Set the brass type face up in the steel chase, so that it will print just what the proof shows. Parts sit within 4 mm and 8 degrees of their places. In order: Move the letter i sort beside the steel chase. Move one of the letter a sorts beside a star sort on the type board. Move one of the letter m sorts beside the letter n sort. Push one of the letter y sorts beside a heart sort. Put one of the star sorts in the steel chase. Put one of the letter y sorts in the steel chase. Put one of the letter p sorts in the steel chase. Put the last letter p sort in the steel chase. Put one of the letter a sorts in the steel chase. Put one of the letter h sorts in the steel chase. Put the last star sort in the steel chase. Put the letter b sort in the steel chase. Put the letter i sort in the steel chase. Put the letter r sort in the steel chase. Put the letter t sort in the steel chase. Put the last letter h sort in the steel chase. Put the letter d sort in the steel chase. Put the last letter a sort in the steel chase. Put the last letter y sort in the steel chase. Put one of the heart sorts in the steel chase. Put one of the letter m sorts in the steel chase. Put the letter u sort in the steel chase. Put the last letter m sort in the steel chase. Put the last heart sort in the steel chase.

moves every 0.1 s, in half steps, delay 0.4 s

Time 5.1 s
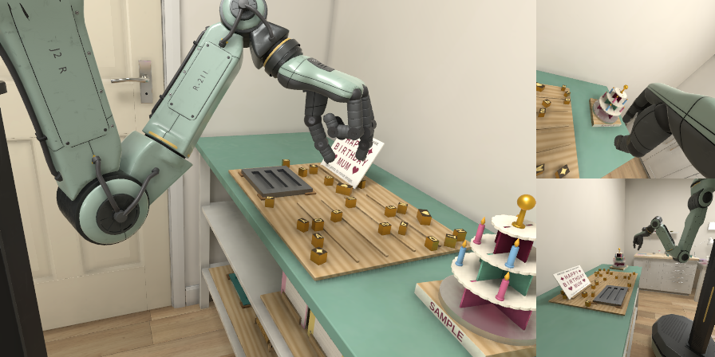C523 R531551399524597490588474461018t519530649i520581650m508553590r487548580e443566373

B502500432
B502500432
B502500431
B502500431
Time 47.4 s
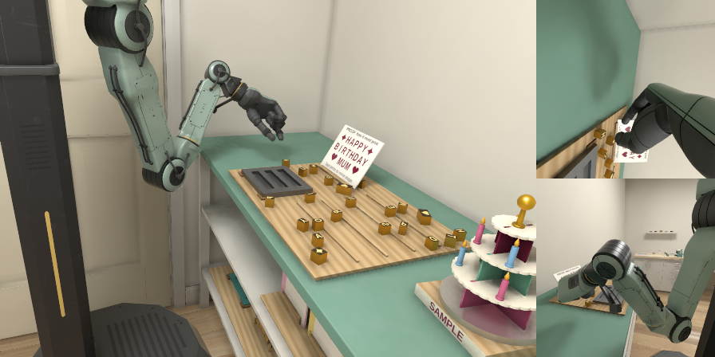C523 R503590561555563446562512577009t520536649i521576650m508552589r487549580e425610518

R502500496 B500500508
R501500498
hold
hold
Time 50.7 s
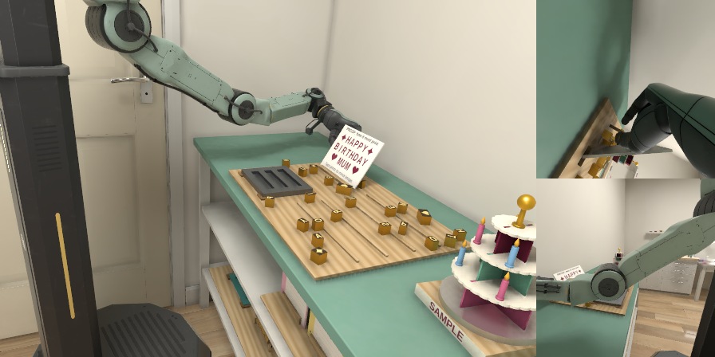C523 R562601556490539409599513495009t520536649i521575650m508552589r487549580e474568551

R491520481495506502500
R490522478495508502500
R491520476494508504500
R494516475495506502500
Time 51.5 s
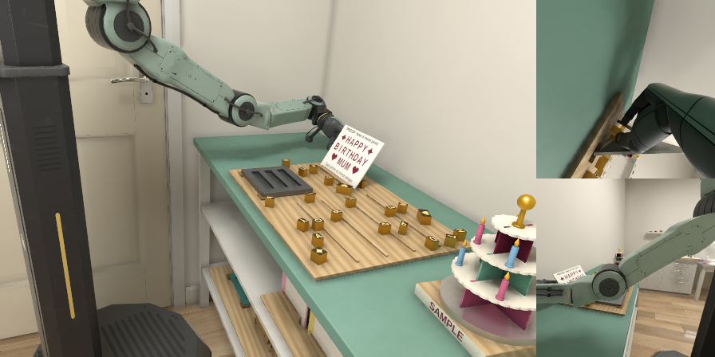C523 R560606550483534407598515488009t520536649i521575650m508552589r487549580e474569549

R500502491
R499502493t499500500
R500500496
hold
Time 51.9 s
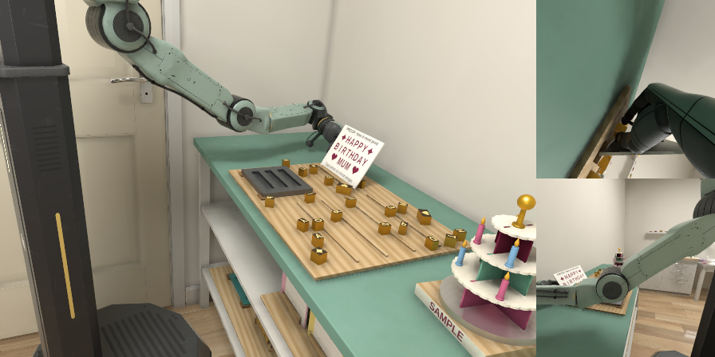C523 R559608545483533407598514487008t520537649i521575650m508552589r487549580e474573547

Rt499501500i500498500
Rt499505500i500494500
hold
Rt500505500i501494500
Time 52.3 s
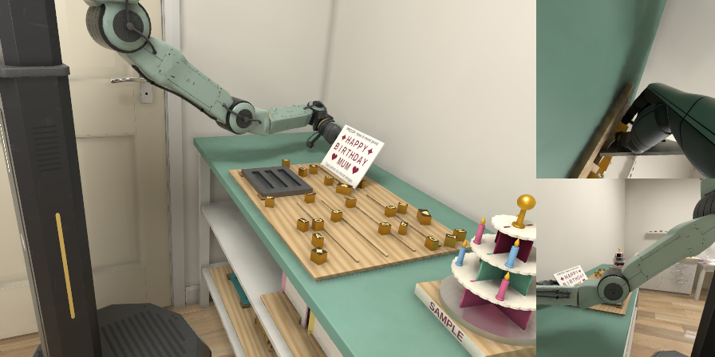C523 R560608544483533407598515487007t520537649i521575650m508552589r487549580e473573546

Rt501503499i501495498r500500499
Rt501506498i501492497m500500497r500500497
Rt501510497i502489496m500500496r500500496
Rt501510497
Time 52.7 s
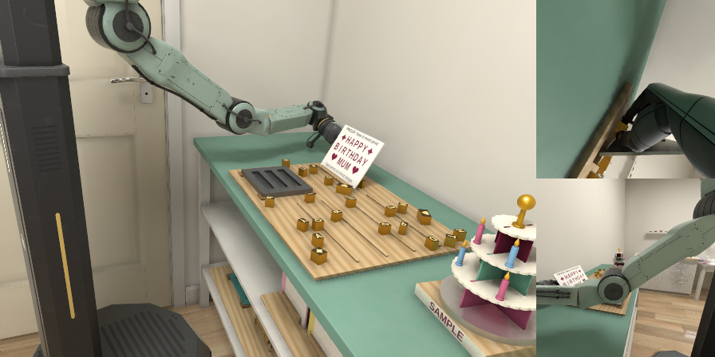C523 R559608544483533407598515487004t519540649i521572651m508552589r487549580e473573546

Rt501511497i502489497m500500496r500500497
Rm500500496r500500497
Rm500500496r500500497
Rm500500496r500500497
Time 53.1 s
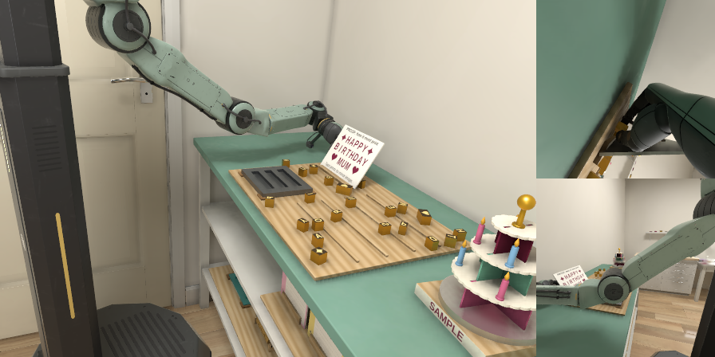C523 R559608544483533407598515487003t519540649i521571650m508553586r487549577e473573546

R499498502m500500496r500501497
R500494504
R499492513t502510497m500500497r500501497
R498492523499498502500
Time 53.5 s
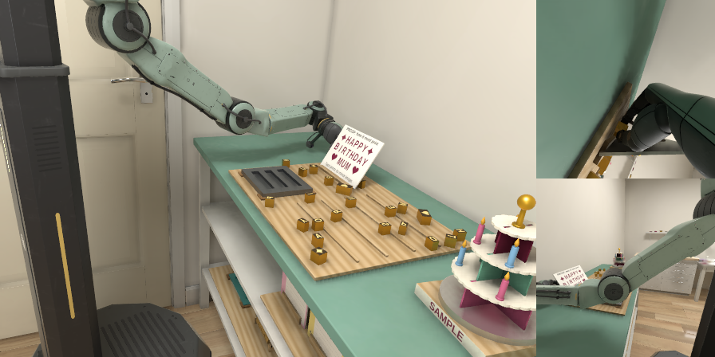C523 R560608544483533407598514487002t519541648i522571651m508553582r487549573e473573546

R495490540499494502500m500501498r500501497
R494486552497492503500
R489486563496486505500
R483486571495478506500
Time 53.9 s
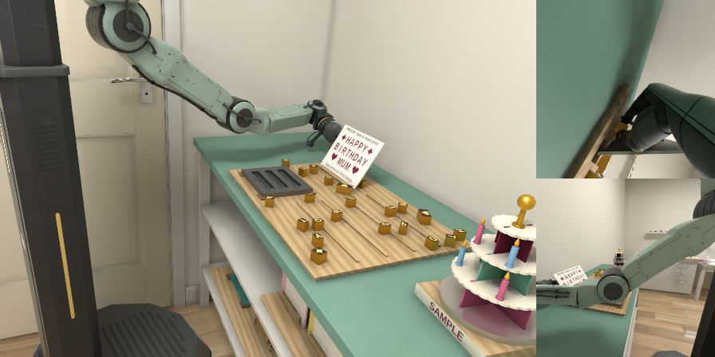C523 R559607546483533407598515487002t519541648i522571651m508553578r487550570e474571548

R473484571492468507500
R465478568490462508500
R459474558490464508500
R454470543491468509500
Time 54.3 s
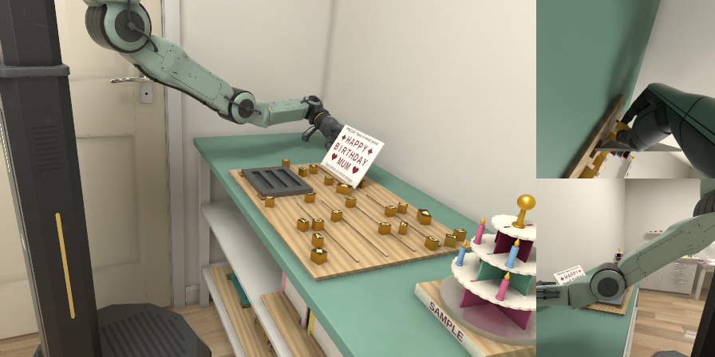C523 R558604558491530405598518496002t519541648i522571651m508554576r487551567e471567555

R451468531492470507500
R452466524490472507500
R446464517490472507500
R441464509490472507500
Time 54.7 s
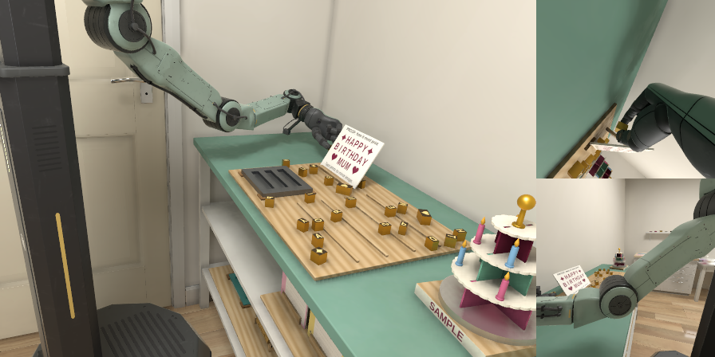C523 R551599572515524404595524521002t519541648i522571651m508554576r487551567e458580554

R438466501489474504500
R442482483493476501500
R450504460498476499500
R457516444503478497500
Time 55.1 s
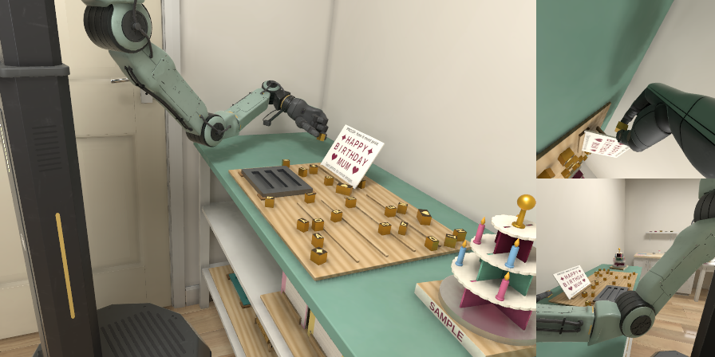C523 R540591577536519409586531540002t519541648i522571651m508554576r487551567e446591549

R478532427518486495500
R498548416530492492500t503509497m500500499r500501500
R508556429531494494500
R507554450523496497500
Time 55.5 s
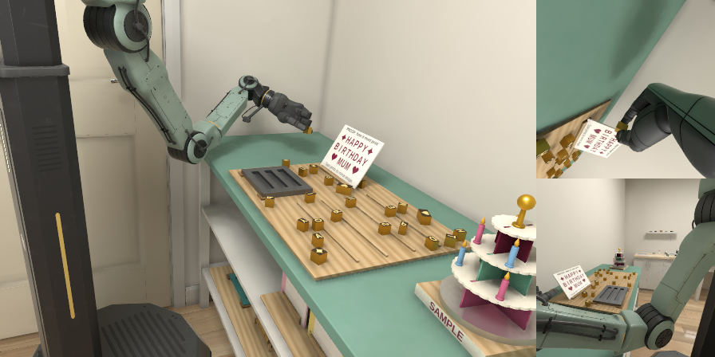C523 R528589572554517417576533556002t519541648i522571651m508554576r487551567e434603534

R504544476512498499500
R503532493
R500518500
R500508500
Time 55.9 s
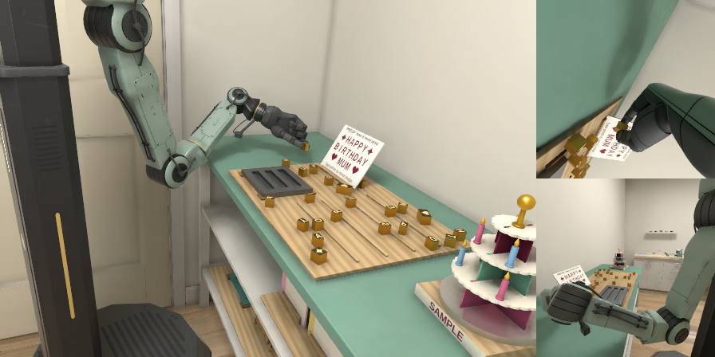C523 R528599557561531427572518567002t520541648i522571651m508554576r487552567e426611515

hold
hold
hold
R501500498505500498500
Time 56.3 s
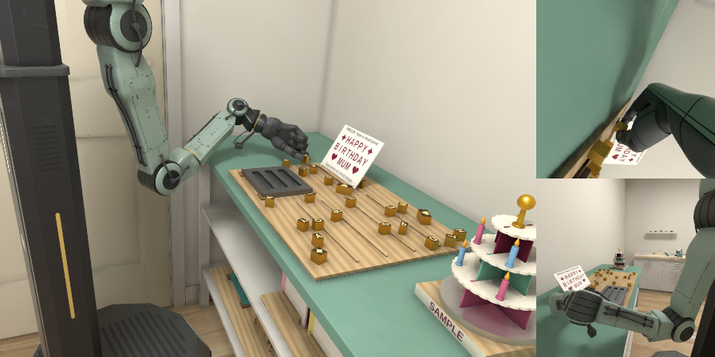C523 R528606555561533428572515568002t521541648i522571651m508554575r487552567e424612513

R502500496509500495500
R502498496507500494500
R503500499504500495500
R503504499
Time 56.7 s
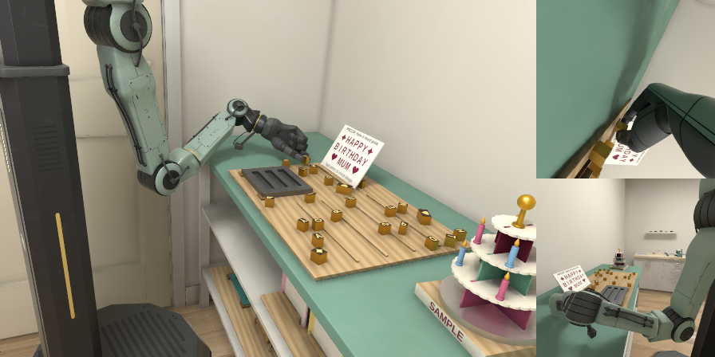C523 R529606555561534428572514568002t521541648i522571651m508554575r487552567e424612513

R500504500
R498504499
R500506500
R500506500
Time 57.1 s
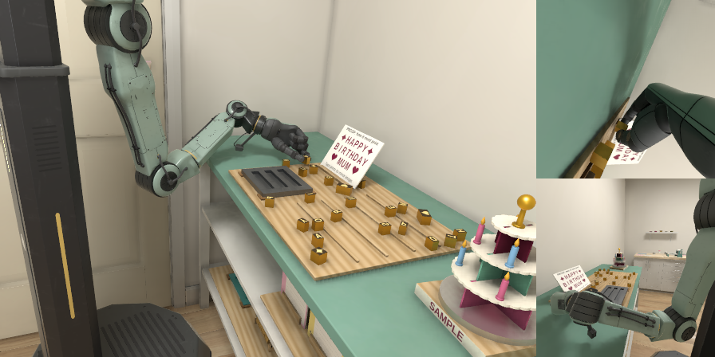C523 R529606554562535430572509568002t521541648i522571651m508554575r487552567e423612511

Rt501507498i501491497
Rt500502499i500497499
Rt500499500i500501500
hold
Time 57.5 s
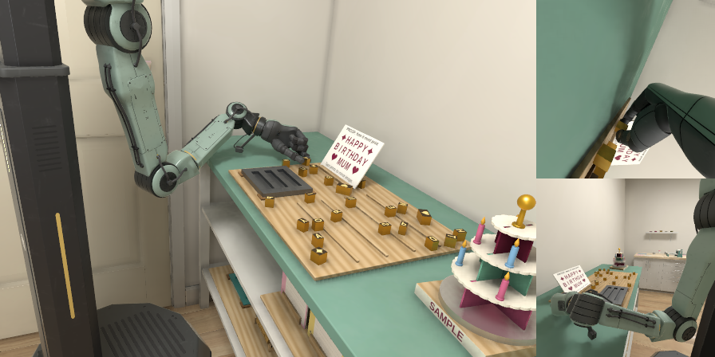C523 R529607554562534430572509568002t521541648i522571651m508554575r487552567e423613511

Ri500501500
Rt500499500i500501500
Rt500497500i500503500
Rt500495500i499504500
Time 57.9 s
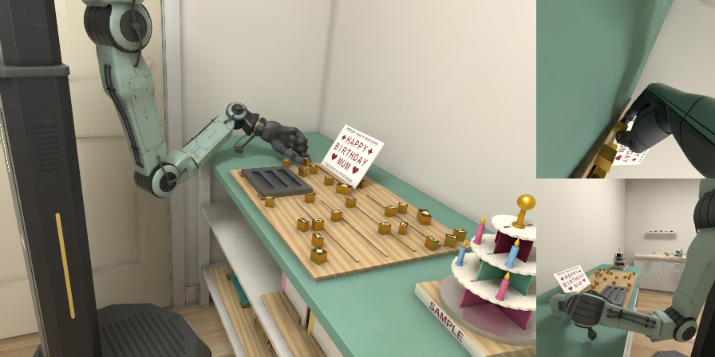C523 R529607554562534430572509568005t521539648i522573651m508554575r487552567e423613511

Rt500496500i499504500m500500502r500499502
Rt499498500r500498506
Rt499500500m500499509r500497508
Ri500500499m500499506r500498508
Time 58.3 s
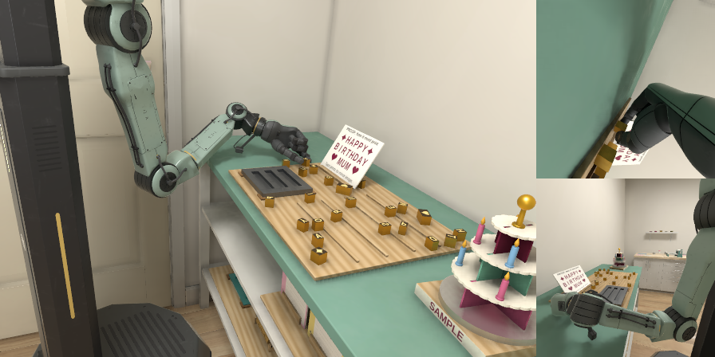C523 R529607554562534430572509568009t520537648i521575651m508554575r487552567e423613511

Rm500499509r500499506
Rm500500506r500500504
Rm499500506
hold
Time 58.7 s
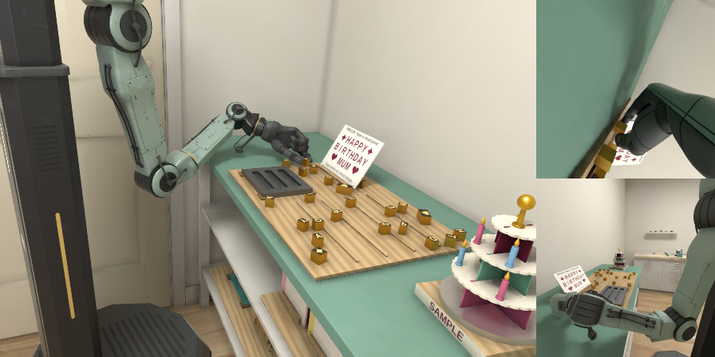C523 R529607554562534430572509568011t520535648i521578651m508553582r487549575e423613511

Rr500500501
R499498502t500497500i499503500
R499496513t500493500i499506500
R497494527497500501500t500490500i499509500
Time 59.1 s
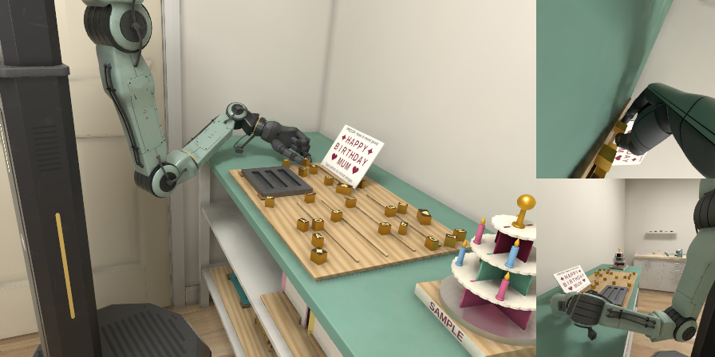C523 R529607554562534430572509568011t520535648i521578650m508552589r487549579e423613511

R497490547495502502500t500489500i499511500
R496486566494504504500t500489500i499512500
R501482586496508505500t500491500i499509500
R508480595496514505500
R520484582505526502500i500502500
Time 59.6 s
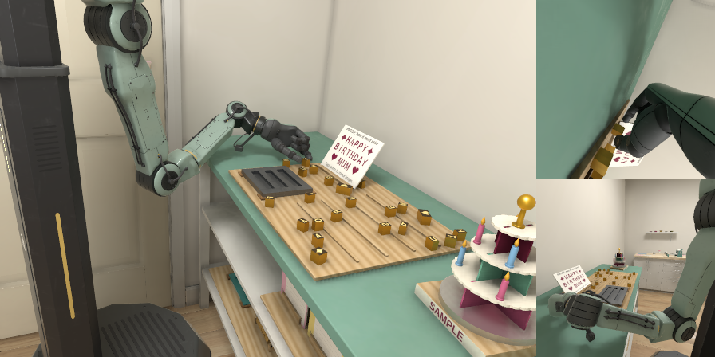C523 R528606558562534429572510568022t519527648i520584650m508552590r487548580e425611516

R533490554515538500500
R543492530521544496500
R559498505528548495500
R575504479535552496500
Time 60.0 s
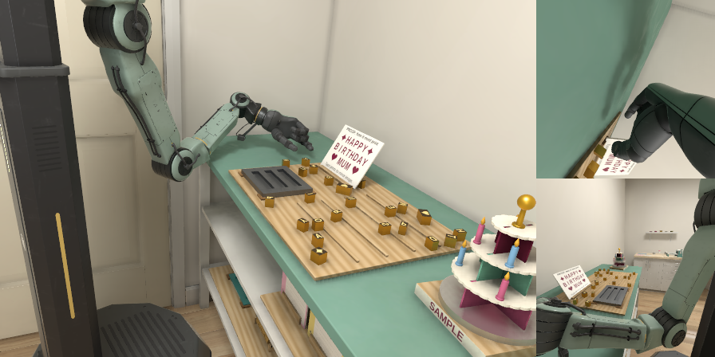C523 R529602577554533423578514561037t519517648i519595650m507552590r487548580e435602536

R589506454537554495500
R594508437534552493500
R590506422521544496500
R581500413507536499500
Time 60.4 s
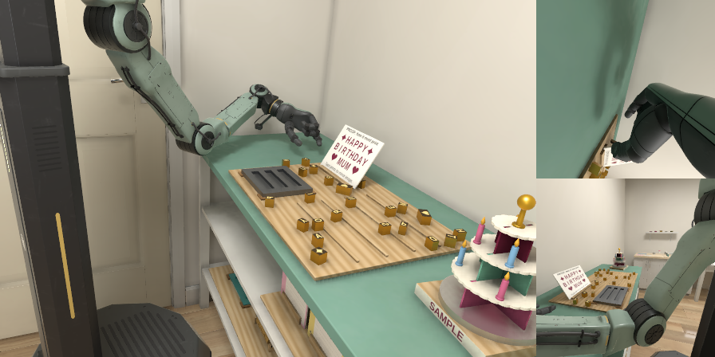C523 R539602581525547415595504530038t519517648i519595650m507552590r487548580e451587551

R566496411492526503500
R552492414481518509500
R538492421475510513500
R527492429473504512500
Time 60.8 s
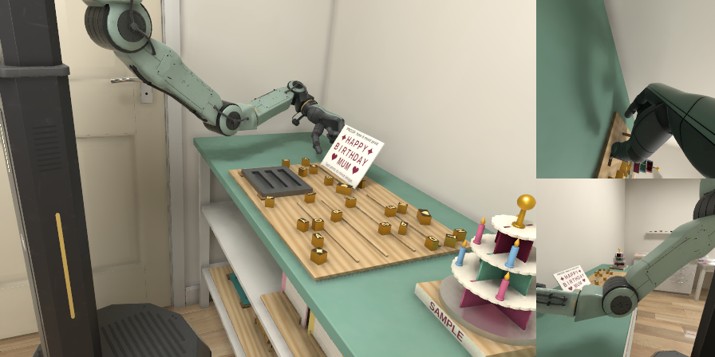C523 R558604567495562422600498493038t519517648i519595650m507552590r487548580e470572551

R518496445477500512500
R510500463483500508500
R505502478489500504500
R500504489495498502500
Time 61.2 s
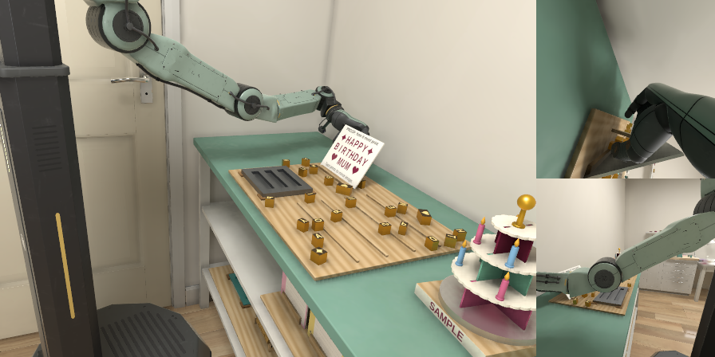C523 R567602550481551416598502480038t519517648i519595650m507552590r487548580e480562549

R500502496
hold
hold
hold
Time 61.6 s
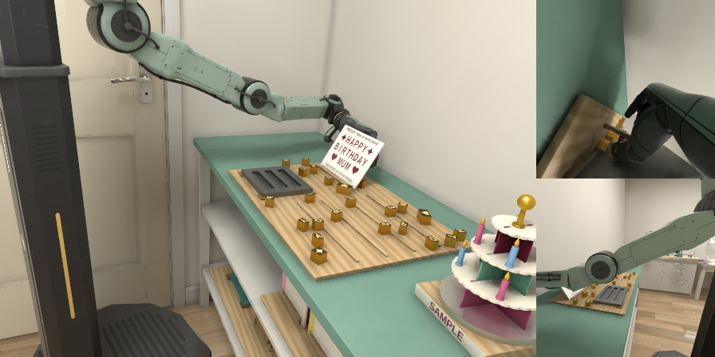C523 R570601540478538410597505478038t519517648i519595650m507552590r487548580e484559547

R498510495499500502500
R497518488
R496520485
R497518488
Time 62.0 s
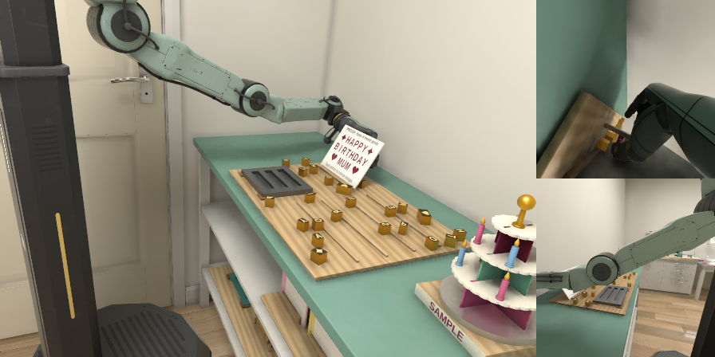C523 R570602539479537410598505479038t519517648i519595650m507552590r487548580e483560547

R498516490
R499510493
R499506493
R499506493
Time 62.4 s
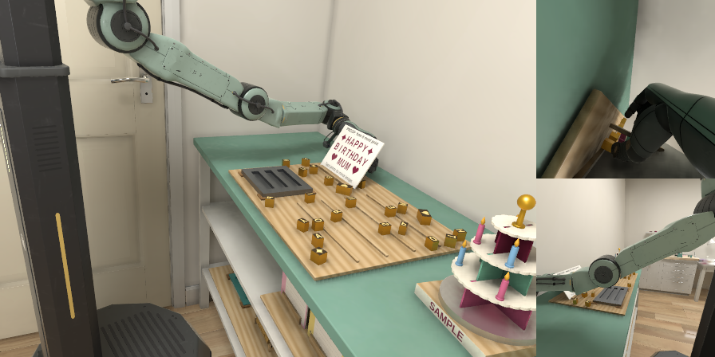C523 R569605537478537410598506479038t519517648i519595650m507552590r487548580e483562545

R499504493
R499502493
R502500490
R505500489
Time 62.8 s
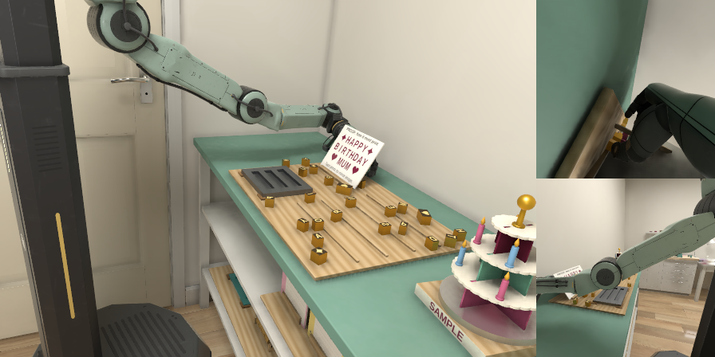C523 R569608535478537410598506479038t519517648i519595650m507552590r487548580e482565544

R508500486
R509500484
R508500486
R506500492
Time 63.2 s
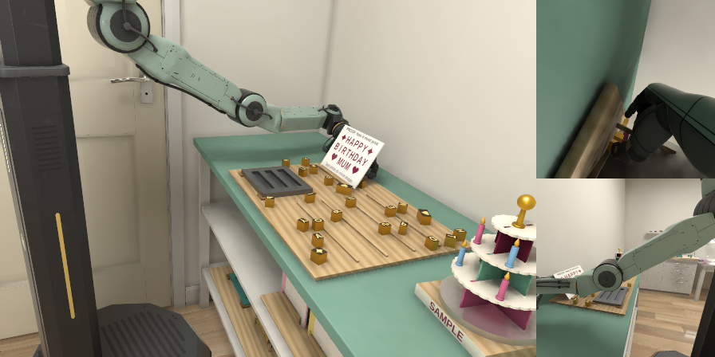C523 R569608533478537410598506479038t519517648i519595650m507552590r487548580e482566543

R502500495
R501500498
R499500502
R499498506
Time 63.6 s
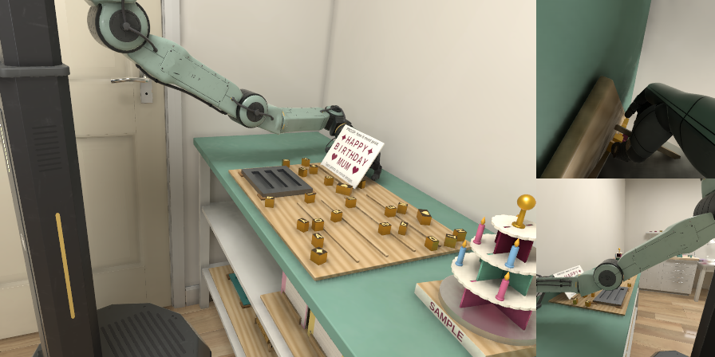C523 R571608530478537410598506479038t519517648i519595650m507552590r487548580e483566541

R500496511
R497492516
R496490523
R497486527
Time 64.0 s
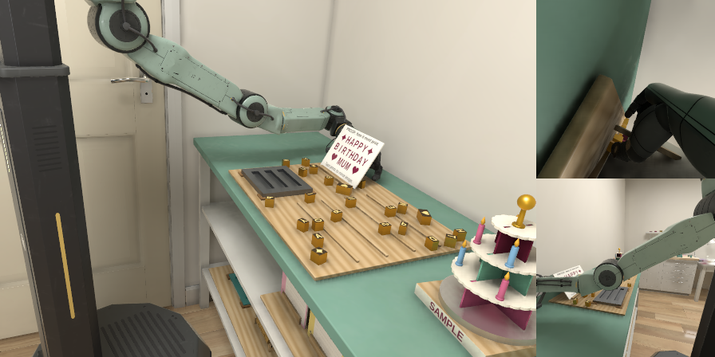C523 R571608531478537410598506479038t519517648i519595650m507552590r487548580e483566541

R496480529
R496478529
R495484520
R499490513
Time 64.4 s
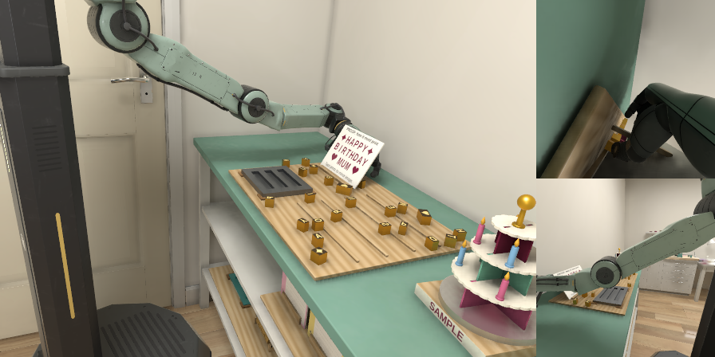C523 R571606534478537410598506479038t519517648i519595650m507552590r487548580e483564543

R499496506
hold
hold
R497502507
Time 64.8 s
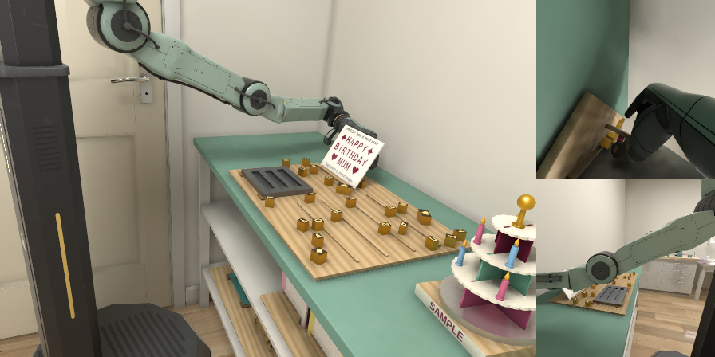C523 R570602540478537410598506479038t519517648i519595650m507552590r487548580e484559547

R495504515503496499500
R493504530506492496500
R487506543509490495500
R482504560514488493500
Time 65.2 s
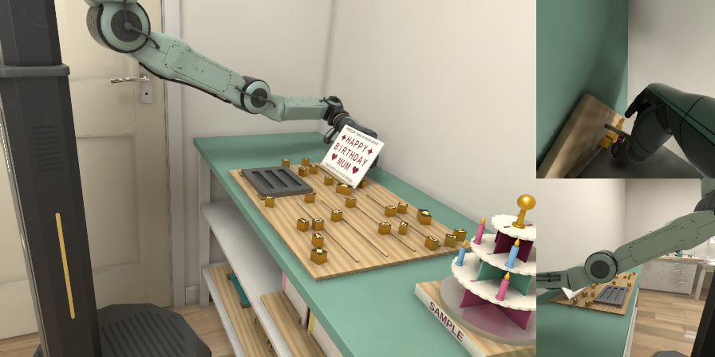C523 R569602541478537410598506479038t519517648i519595650m507552590r487548580e484557548

R474500574518484488500
R462492575520484485500
R453486571520486485500
R444482571518488484500t500504500i500497500
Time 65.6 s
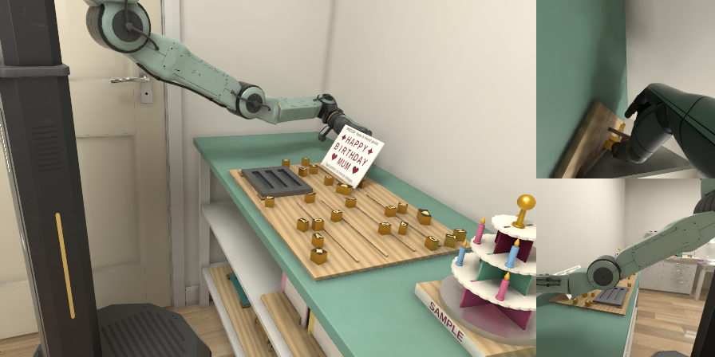C523 R567604550487544411599504487038t519517648i519595650m507552590r487548580e478564550

R430480574516488479500t500508500i500493500
R417478572515486476500t500511500i500490500
R410478565515484476500t500511500i500489500
R412478550516484479500t500509500i501490500
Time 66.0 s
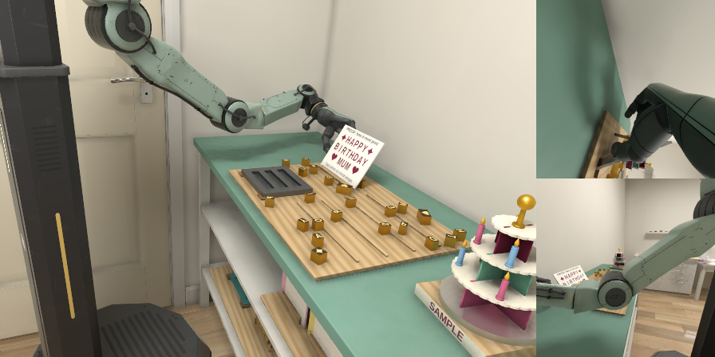C523 R558601567503558419600493498037t519517648i519595650m507552590r487548580e465576551

R425482525518486484500t500501500i500496499m500500499r500500499
R437482503518486488500t500497500i500499500m501500500r500499500
R443484490519486491500t500499500i500498500r500499500
R458486472520484494500t500503500m500500501r500500501
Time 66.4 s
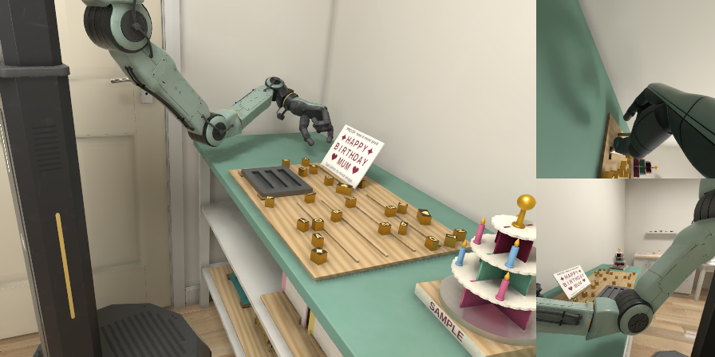C523 R539597582524566429596475509019t519530648i520583650m507552589r487548580e449589550

R473486453522484499500
R482488442523484502500t500501500r500501500
R489488436523484502500t500504499i500495499m500500499r500500498
R498490422526480505500t500501500i500499500m500501500r500500499
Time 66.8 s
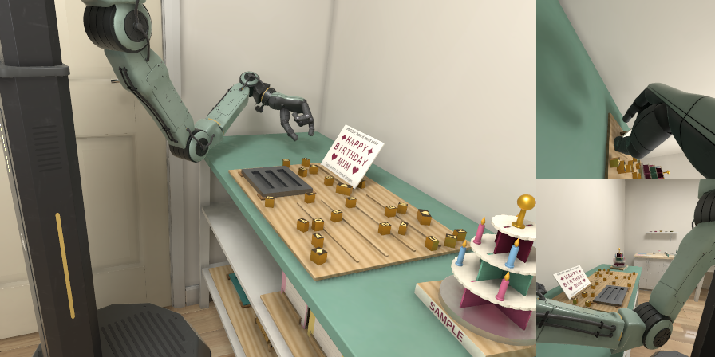C523 R527593580537574444593466516018t519529648i520581650m508552589r487548580e438600540

R504490414530478507500t500502500i500498500
R507490416528480506500t500505499i500495499m500500497r500500498
R508492424525482507500t500499500i500501500m500500501r500500501
R509494432523482508500t500499501m500500501
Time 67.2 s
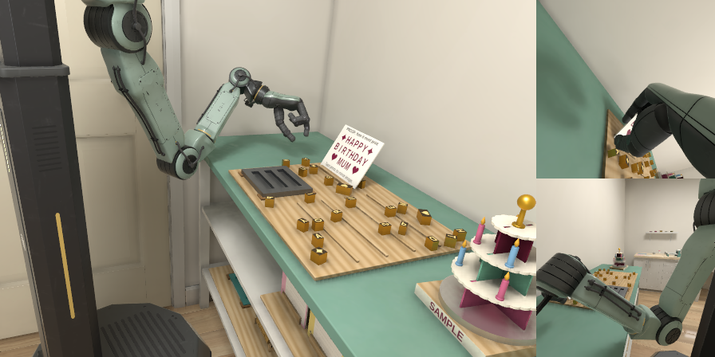C523 R525591567541584466591464522013t520533648i521577650m508552589r487548579e433607524

R507492435521484507500m500500502
R506492439521486507500
R505492441521486507500
R503490440520486509500
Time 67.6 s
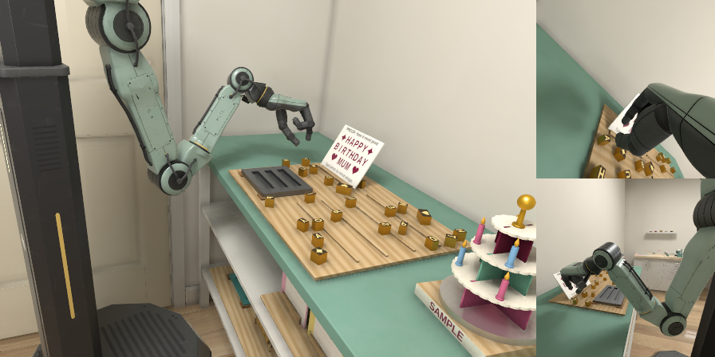C523 R527590551540591490589464529012t520533648i521577650m508553589r487548579e431611510

R498486440521488512500
R498486440521488512500
R494482440522488510500
R486480439521488512500
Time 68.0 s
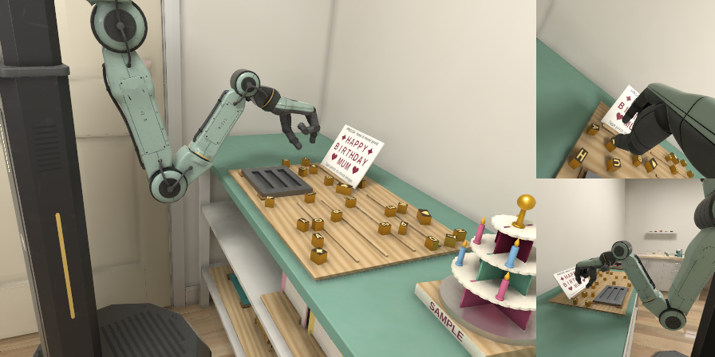C523 R528588538534593509588465533014t519533649i521579650m508553590r487548580e432612502

R482478437520488513500
R481474439522490514500
R476472441522492514500
R476474452517494512500
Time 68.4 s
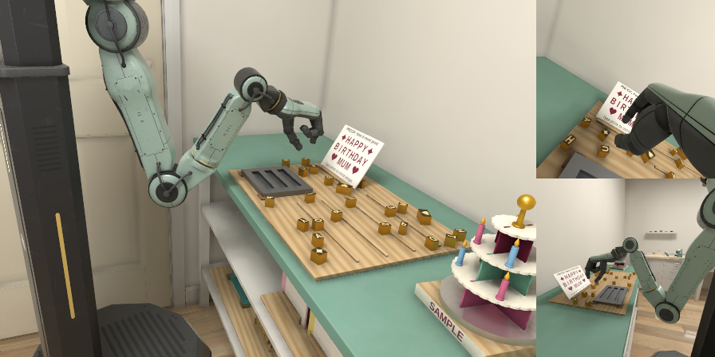C523 R526584525525593527587466536014t519533649i521579650m508553590r487548580e437611494

R482482468511496509500
R490490484506498505500
hold
hold
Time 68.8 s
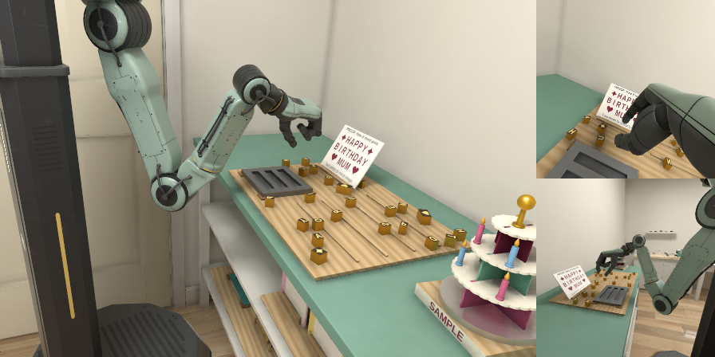C523 R520578512514589543588469536014t519533649i521579650m508553590r487548580e442609485

hold
hold
R500500500 B500500502
B500500508
B500500515
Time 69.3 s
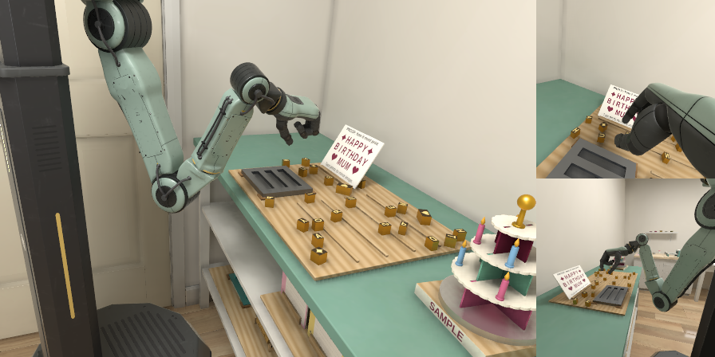C523 R519577511512588545588470536014t519533649i521579650m508553590r487548580e443609484

B500500523
B500500530
B500500536
R499500502 B500500542
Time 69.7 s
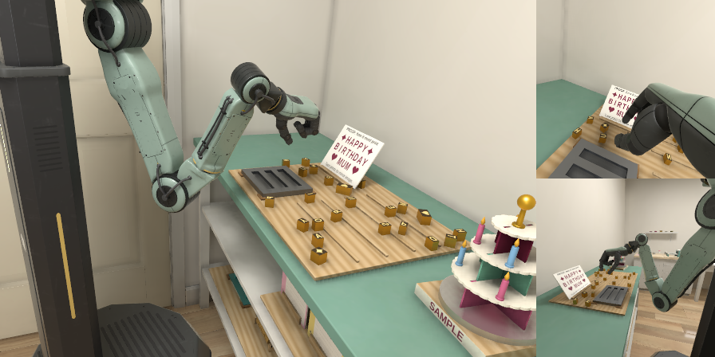C523 R518577513511588545587470538014t519533649i521579650m508553590r487548580e443609485

B500500548
B500500553
B500500557
B500500561
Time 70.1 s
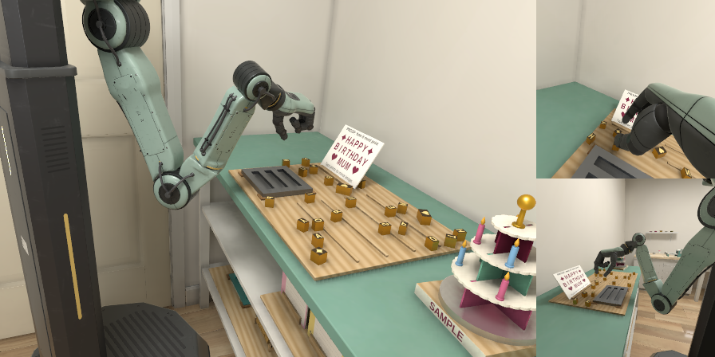C523 R514577527506588546583470547014t519533649i521579650m508553590r487548580e442609490

R499500502 B500500564
B500500565
B500500566
B500500566
